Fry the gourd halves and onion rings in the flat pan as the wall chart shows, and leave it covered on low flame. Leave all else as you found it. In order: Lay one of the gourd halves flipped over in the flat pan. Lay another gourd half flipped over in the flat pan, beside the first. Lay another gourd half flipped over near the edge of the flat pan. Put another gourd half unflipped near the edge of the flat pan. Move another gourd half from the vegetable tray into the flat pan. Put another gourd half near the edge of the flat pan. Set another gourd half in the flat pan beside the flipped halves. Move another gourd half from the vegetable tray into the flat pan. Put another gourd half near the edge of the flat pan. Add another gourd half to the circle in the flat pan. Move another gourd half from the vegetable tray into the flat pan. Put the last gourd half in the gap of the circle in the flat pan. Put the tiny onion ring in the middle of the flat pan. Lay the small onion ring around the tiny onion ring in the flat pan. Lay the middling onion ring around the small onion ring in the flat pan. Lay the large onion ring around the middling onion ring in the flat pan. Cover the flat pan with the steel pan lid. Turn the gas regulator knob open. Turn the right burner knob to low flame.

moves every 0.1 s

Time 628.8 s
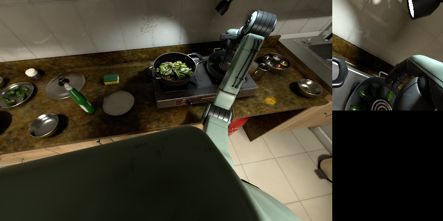C558 R577603405504599516514483598079t519509649i530607650m508608650r487549579e552614315 E576558

R456491480508501498500t500511500i500489500m500489500
R449490481509501499500t500510500i500490500m500489500
R444489484511500499500t500502500i500490500m500489500
R441488488512500498500t500501500i500495500m500495500
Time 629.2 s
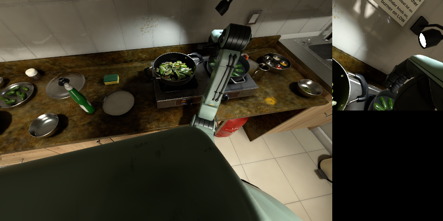C558 R555598398507594532514467593056t519518649i530593650m508594650r487549579e540627310 E576558

R440488491512499499500t500502500i500496500m500495500
R440488493512498499500
R441487494513498499500t501500500m500499500
R446487494513498500500t500504499i500497499m500497499r500500498
